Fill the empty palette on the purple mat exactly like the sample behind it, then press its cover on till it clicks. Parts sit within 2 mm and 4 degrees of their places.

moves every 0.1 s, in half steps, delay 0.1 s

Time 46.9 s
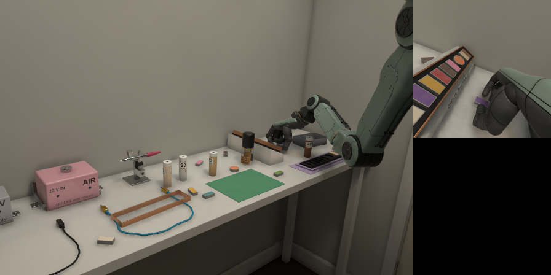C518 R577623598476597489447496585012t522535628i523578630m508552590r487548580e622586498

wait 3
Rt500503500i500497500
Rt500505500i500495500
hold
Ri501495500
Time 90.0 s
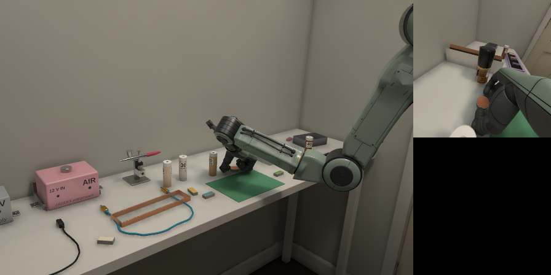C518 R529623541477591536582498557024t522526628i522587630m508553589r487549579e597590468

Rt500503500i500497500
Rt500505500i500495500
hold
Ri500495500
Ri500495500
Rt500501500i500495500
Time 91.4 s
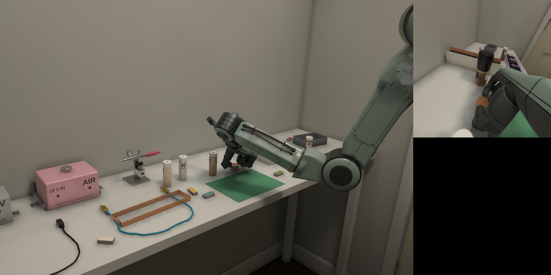C518 R529618541477591536582498557015t523532629i523578631m508553584r487549574e597590468

R575456487503482493500i501493497m500500496r500501497
R590456499502478492500
R596460509502474489500t499506497m500500496r500501497
R598464515503472486500
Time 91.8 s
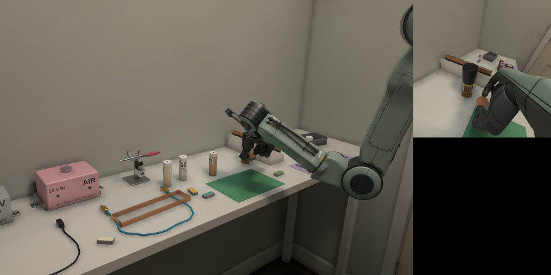C518 R549608539477592533570492571015t523532629i523578631m508553579r487550571e614595462

R597468521505472485500m500501497r500501497
R596470526507472486500
R593474533507472486500
R587482539506474484500
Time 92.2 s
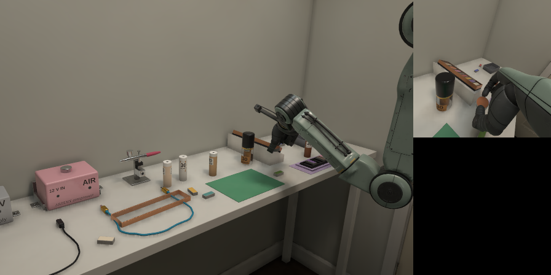C518 R568602544480593531553484583015t522532629i523579631m508554576r487551568e627596457

R578486540506476487500
R568490539505478490500
R562494536503480491500
R559498536502480492500
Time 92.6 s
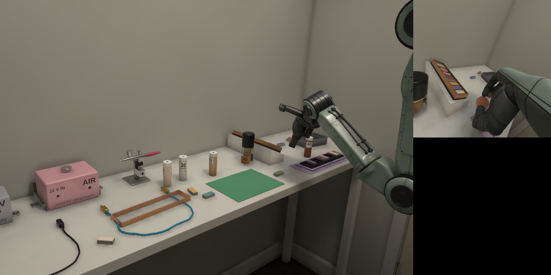C518 R586598554483594529533477592015t522532629i523579631m508554576r487551568e634595447

R555502533500480496500
R556504531501482497500
R555506529501482497500
R555508526500482500500
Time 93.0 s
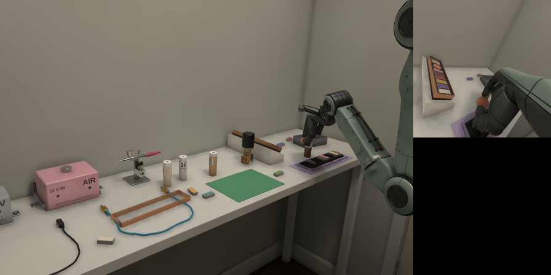C518 R597599560481595527519477595015t522532629i523579631m508554576r487551568e633595445

R554510525498484501500
R552512526497484502500
R552516526496482505500
R553520527495480508500
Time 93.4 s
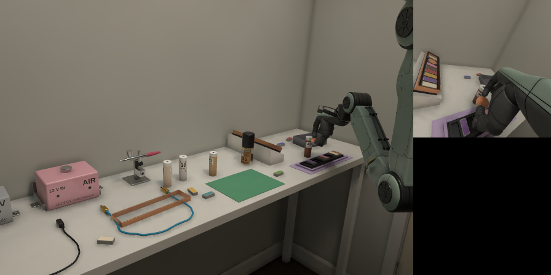C518 R609602565476595521506479598015t522532629i523579631m508554576r487551568e629595447

R556526531495478508500
R558538538493476512500
R556546542491476515500
R544546536493480514500
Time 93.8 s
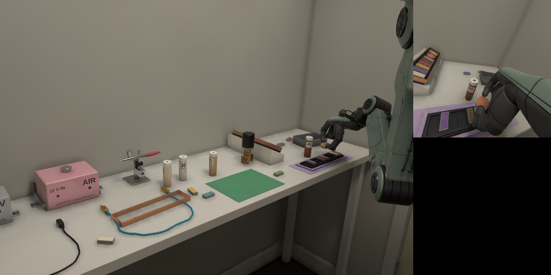C518 R621609572465593512490484598015t522532629i523579631m508554576r487551568e629596458

R528540525495488508500
R511530510498494504500
R501520502
hold
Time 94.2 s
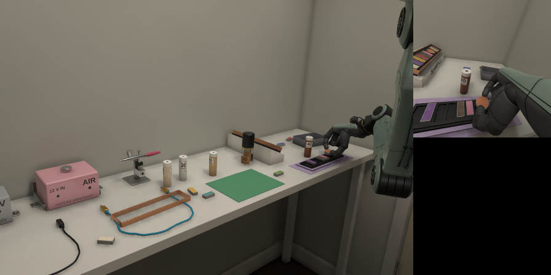C518 R626617577458591505482486597015t522532629i523579631m508554576r487551568e632595467

hold
hold
hold
hold
hold
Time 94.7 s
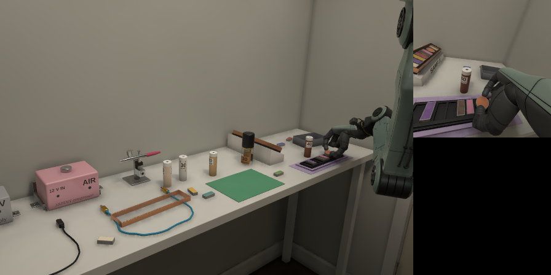C518 R626618577459591506482486597015t522532629i523579631m508554576r487551568e632595467

hold
R503500501
R503502501
R503504501
R500506500
R500504500
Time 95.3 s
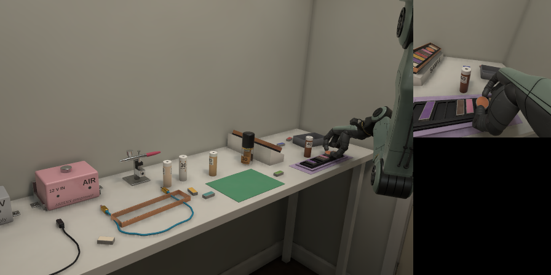C518 R627618577459591505482486597015t522532629i523579631m508554576r487551568e632595467

R500502500
R501502497
R498502494497502499500
R499502498491502501500
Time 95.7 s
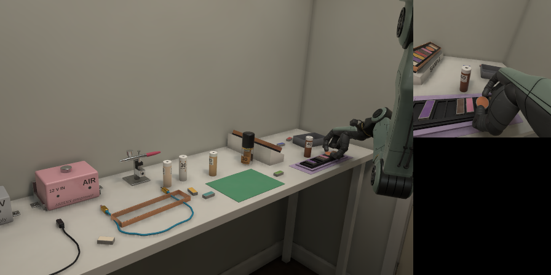C518 R627619576459591505482486597015t522532629i523579631m508554576r487551568e632595467

R499504503487500501500
R500504504486498500500
R500504504487500501500
R501502502493500500500
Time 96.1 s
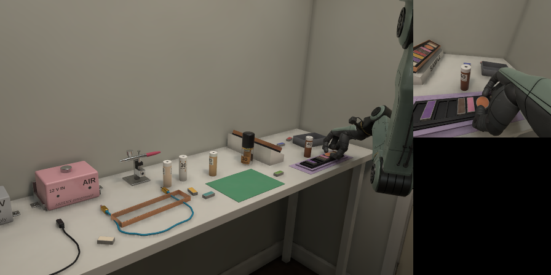C518 R626620576458591497483496598015t522532629i523579631m508554576r487551568e634594472

R500500500497500499500
hold
hold
hold
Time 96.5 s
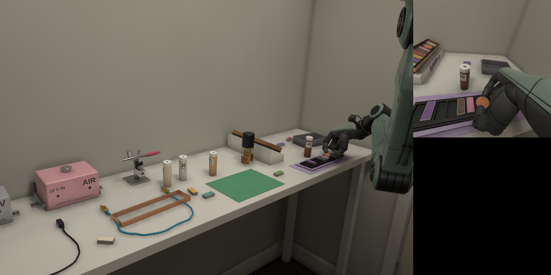C518 R626620576458591494483498599015t522532629i523579631m508554576r487551568e634594472

Rt500503499i501496499
Rt500500501i500499500
Rt500499500i500501500
hold
Rt500498500i500502500
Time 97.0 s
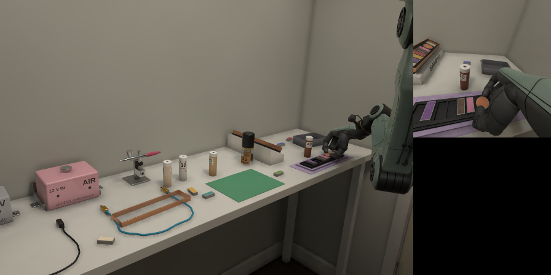C518 R626620576458591494483498599016t522532630i523579631m508554576r487551568e634594472

Rt500496500i499505500m500499505r500499505
Rt500494500i499507499m500498509r500499506
Rt500496499m500498509r500499506
Rm500500507r500499507
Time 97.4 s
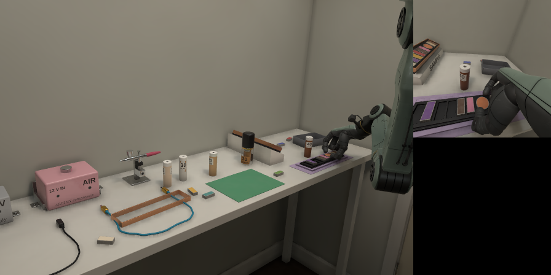C518 R626620576458591494483498599023t522527629i522585631m508552583r487550573e634594472

Rm500501505r500499506
hold
hold
R500482500t500498500i500502500
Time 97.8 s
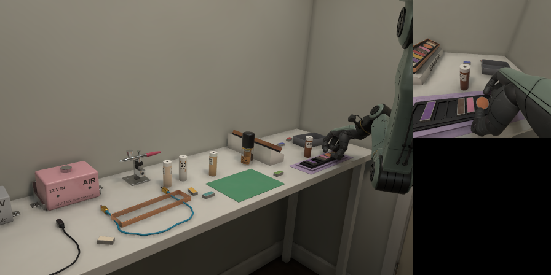C518 R626620576458591494483498599025t522526629i522587630m508553589r487549579e634594472

R498464504503502498500
R493460519511508488500
R487464535520516480500
R480470554528526473500
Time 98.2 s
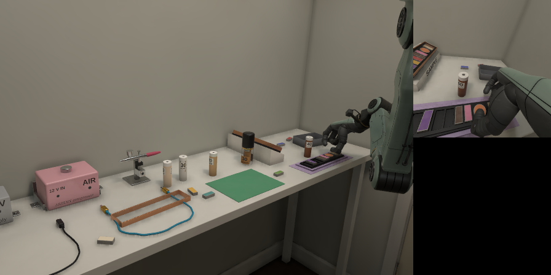C518 R626613580464593502487493599027t522524629i522588631m508553589r487549579e633594473

R478476569534532471500
R478480581531532475500
R478484588526534481500
R472488592520536487500
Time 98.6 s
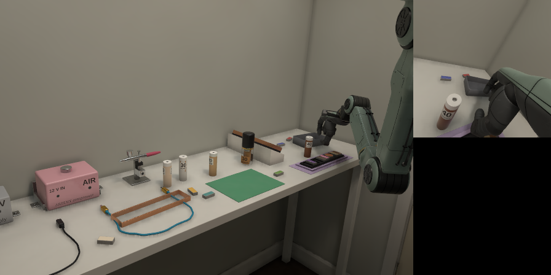C518 R622608597486595528507473596027t522524629i522589631m508553589r487549579e629595471

R460492593512536492500
R450494588499536496500
R446500578491534497500
R445504569485532495500
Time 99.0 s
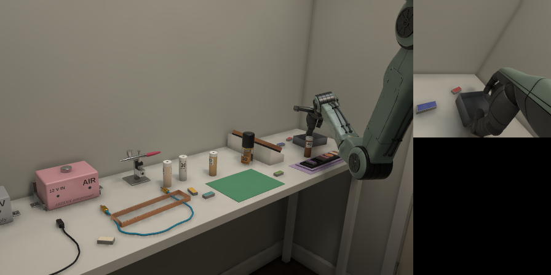C518 R614606617500594534531468590027t522524629i522589631m508553589r487549579e624591486

R453506559480528494500
R461508549478524493500
R466512543477522491500
R473516536479520490500
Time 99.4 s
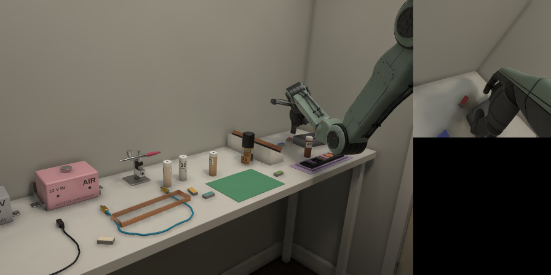C518 R604609629510598518548480586027t522524629i522589631m508553589r487549579e613580508

R480516532482516490500
R487518525485514491500
R492516517487512492500
R495512510491506494500
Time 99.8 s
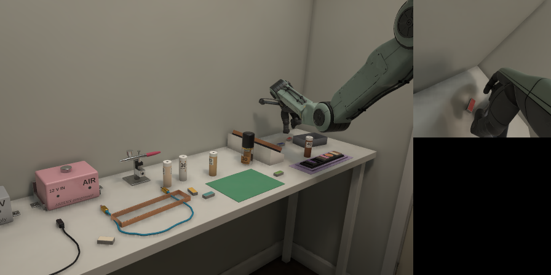C518 R601613635519598501558488581027t522524629i522589631m508553589r487549579e604564526

R497506507496502498500
R499502503
R500500500500500500500
hold
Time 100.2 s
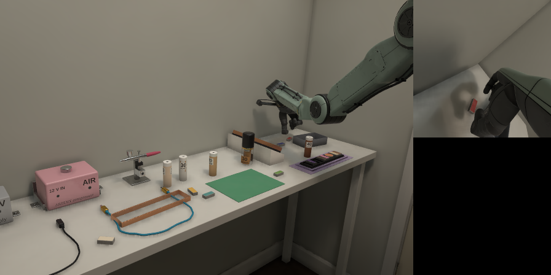C518 R600614636520598499559489580027t522524629i522589631m508553589r487549579e603561528

hold
hold
R500518500500498500500
R500534500500494500500
R502536499
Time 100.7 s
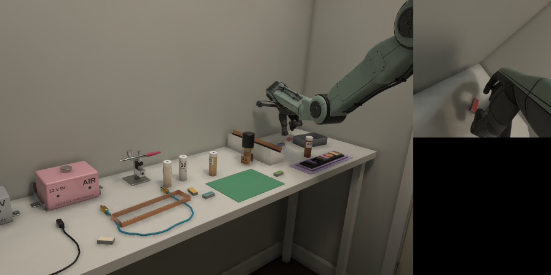C518 R600617636521598499558489581027t522524629i522589631m508553589r487549579e603561528

R503528501500498500500
R503518501
R502512499
R502506499
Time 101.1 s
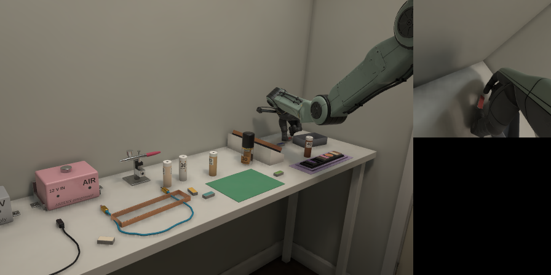C518 R601622636521598499556489582027t522524629i522589631m508553589r487549579e603562528

hold
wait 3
Rt500503500i500496500
Rt500505500i500495500
Ri501495500
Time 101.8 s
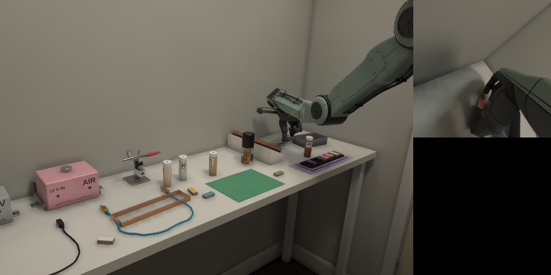C518 R601623636521598499556489582025t522525629i522587631m508553589r487549579e603562528

Rt501504500i501495500
Ri501495500
Rt500502500i500495500
Rt500498500i500499500
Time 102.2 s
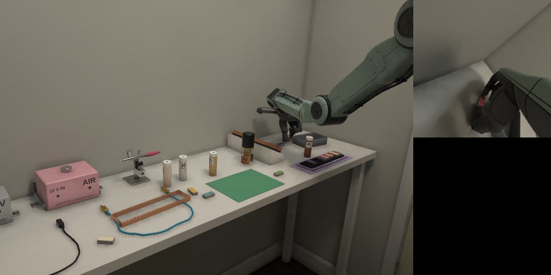C518 R601623636521598499556489582018t522530629i523581631m508553589r487549579e603562528

Rt500501499i500498498m500499499r500500499
Rt501503499i501496498m500500496r500500496
Rt501505499i501495498
R500494500m500500496r500500496
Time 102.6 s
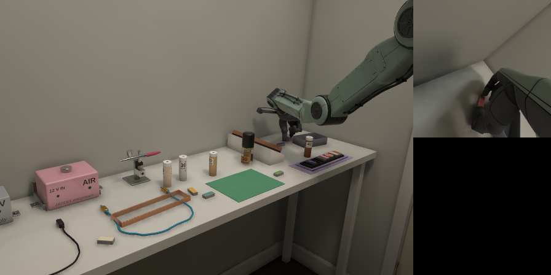C518 R601623636521598499556489582018t523529629i523580630m508553587r487549577e603562528

R500482500t500505498i501493498m500500496r500500497
R497468499504496502500t500505499i501495499m500500496r500500497
R493456497508492505500i500496500m500500496r500500497
R498454489512488507500t499500501i499501502m499500507r500500506
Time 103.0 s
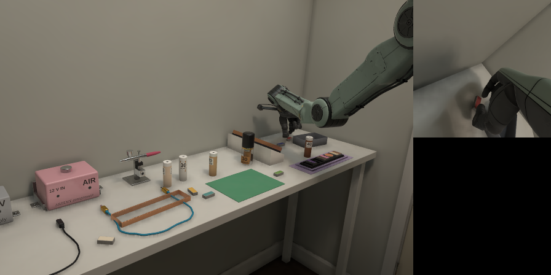C518 R600617636519598502555488583009t523535627i524573628m508553582r487549573e604563526

R506466484512486507500t499502501i500498502
R507486488t499503501i500497502
R502498496501498502500
Rt500504500i500495500r500500501
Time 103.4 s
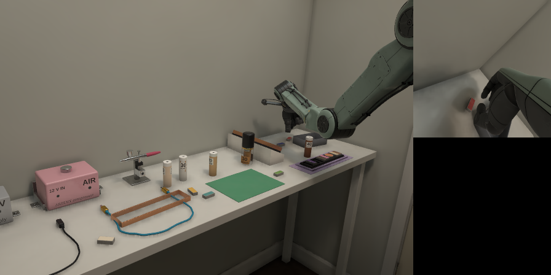C518 R601611634515598509549484586005t522538629i524571631m508553589r487549579e607571519

Rt500504500i501495500
Rt500504500i501495500
Rt500504500i501495500
Rt500504500
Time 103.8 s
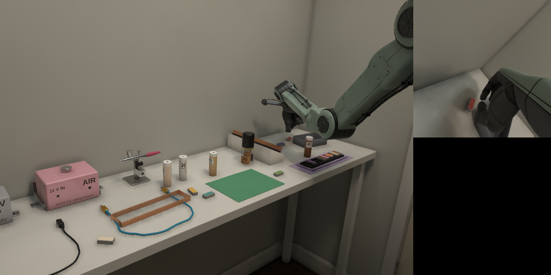C518 R601612634515598509549485586000t522542629i525566631m507553589r487549580e607571519

R498500501t500501500i499505499
R492496505497500502500t500495500i498510499
R488492510493502504500t500491500i498512500
R494502513490504507500t500489501i498512500
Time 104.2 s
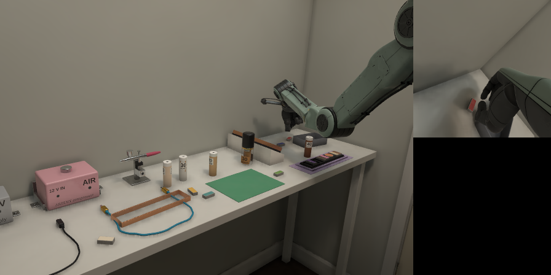C518 R600611634514599507549487586001t522542629i524571630m507553589r487549580e607570520

R505514511487504509500t500489501i499511500
R507516507488502508500t500489501i499511500
R506510506493500504500t500491499i499508500
R504504502497500502500i499505500
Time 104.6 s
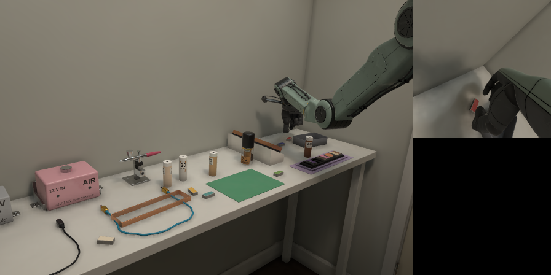C518 R600614636509600498552497586022t522528630i523585631m507553589r487549580e607564526

hold
hold
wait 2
R500516500
R500534500
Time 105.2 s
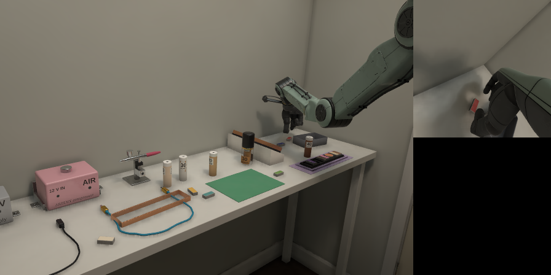C518 R600614636508600498552498586027t522524628i522588630m507553589r487549580e607564527

R502536499
R502528499
R502520499
R502512499
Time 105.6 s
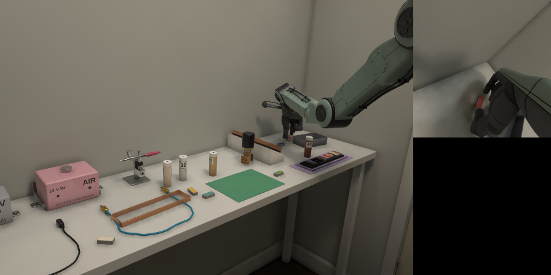C518 R600621636508600497552498585027t522524628i522588630m507553589r487549580e608564527

R502506499
hold
hold
hold
